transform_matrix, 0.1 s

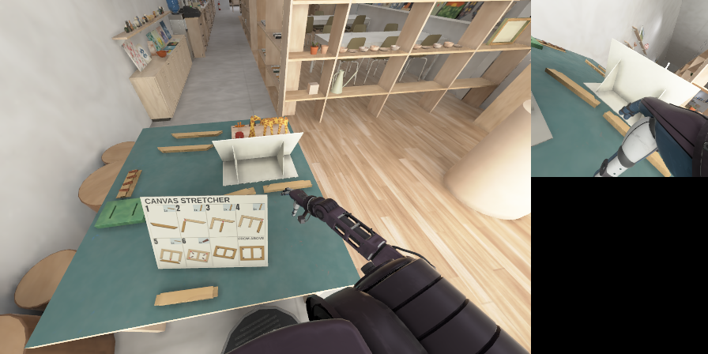R 465 -294 904, 30 21 -93, 95 2 31, 81, tips 13 -11 103, 20 89 104, 5 90 105, -9 33 56, -18 32 50. Base. Head -24 48. Camera 122 -35 1543, 61 -27 -75, -41 -91 0
matrix: -0.083 0.950 0.301 0.465 0.977 0.019 0.210 -0.294 0.194 0.312 -0.930 0.904; gripper: 0.081; thumb: 0.013 -0.011 0.103; index: 0.020 0.089 0.104; middle: 0.005 0.090 0.105; ring: -0.009 0.033 0.056; little: -0.018 0.032 0.050
base: 0.000 0.000 0.000
head: -0.420 0.840

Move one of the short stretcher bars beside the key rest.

matrix: -0.269 0.953 0.141 0.455 0.950 0.287 -0.124 -0.358 -0.159 0.101 -0.982 0.886; thumb: 0.013 -0.010 0.103; ring: -0.009 0.034 0.055; little: -0.018 0.033 0.051
head: -0.418 0.839
